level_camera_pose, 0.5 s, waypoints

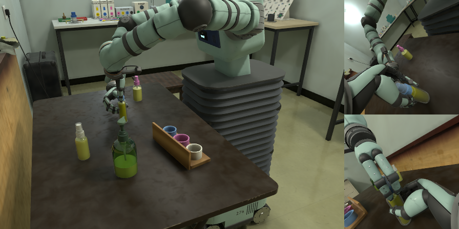R -195 438 949, 66 35 -67, -72 4 -69, 25, tips 16 19 105, 20 56 106, 4 57 106. L -190 392 949, 0 100 1, 18 1 -98, 35, tips 13 -16 104, 20 -63 106, 6 -64 105. Base. Camera 1235, 0 44 90, 100 1 0
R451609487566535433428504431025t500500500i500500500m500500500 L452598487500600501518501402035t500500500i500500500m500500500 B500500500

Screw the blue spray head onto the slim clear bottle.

R451610487566536434428504431010t504547474i496469485m500481491 L452598487500600501517501402022t500494500i500510500m500508500
